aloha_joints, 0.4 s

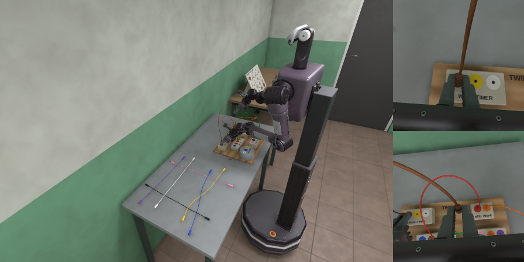R joints 2 20 -36 121 4 -81 28, 474 -71 258, 56 9 -82, 16 -99 0, 11. L joints -17 -7 -21 96 35 -38 -9, 461 123 79, 61 11 -79, 16 -99 -1, 11. Torso joints 910. Base. Camera -292 1256 1095, 56 -62 -56, -76 -65 -4
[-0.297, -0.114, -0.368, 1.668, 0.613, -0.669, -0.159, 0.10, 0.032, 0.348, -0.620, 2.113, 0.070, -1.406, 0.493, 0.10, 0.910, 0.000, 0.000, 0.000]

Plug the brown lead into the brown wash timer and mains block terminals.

[-0.295, -0.114, -0.360, 1.650, 0.597, -0.659, -0.146, 0.05, 0.033, 0.345, -0.619, 2.112, 0.069, -1.406, 0.492, 0.05, 0.910, 0.000, 0.000, 0.000]
